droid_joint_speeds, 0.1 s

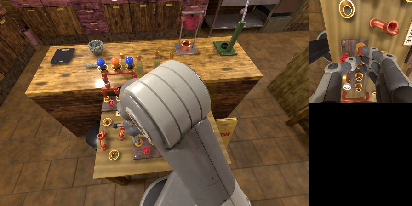R joints -80 34 -10 116 3 37 13, 207 448 152, -2 -1 -100, 79 61 -2, 0, tips 0 -10 172, 30 10 177, 0 14 178, -30 10 177. Torso joints 843. Base. Head 32 55. Camera 0 193 922, 48 30 -82, 53 -85 0

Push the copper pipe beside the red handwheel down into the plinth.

[-0.02, -0.27, -0.07, 0.03, -0.16, 0.27, -0.04, 0.80, 0.000, -0.059, 0.010, 0.000, 0.061, -0.001, 0.000, 0.061, -0.001, 0.000, 0.058, -0.001, 0.002, 0.000, 0.000, 0.00, 0.00, 0.00]
